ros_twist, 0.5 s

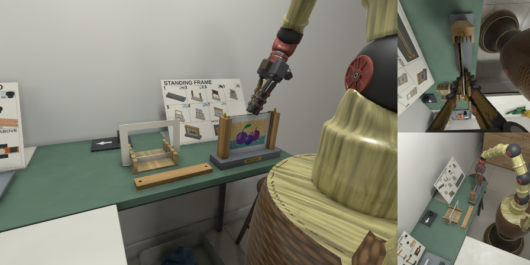R 413 -266 984, 14 43 -89, -95 33 1, 11. Base. Camera 16 414 1163, 66 -67 -35, -71 -71 3

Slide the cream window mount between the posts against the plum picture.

twist: {linear: {x: 0.000, y: -0.003, z: 0.016}, angular: {x: 0.00, y: 0.00, z: 0.00}}
gripper: {position: 0.014}
cmd_vel: {linear: {x: 0.000, y: 0.000}, angular: {z: 0.000}}
